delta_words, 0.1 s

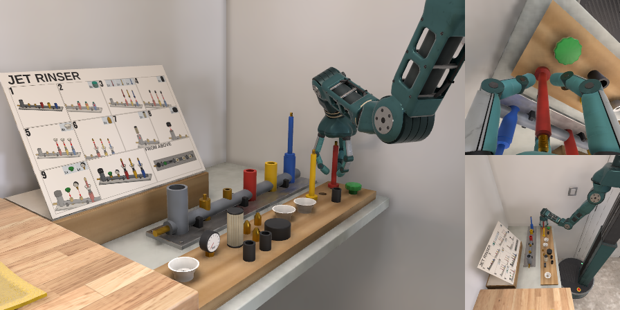R 275 329 1133, 0 100 -1, -58 0 -82, 26, tips 0 -21 152, 19 11 152, -18 11 152. Base. Camera 382, 0 25 97, 100 0 0

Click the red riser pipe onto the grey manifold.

R down 5 tipaway 0 open 1t500500500i501500500m499500501 B500500500
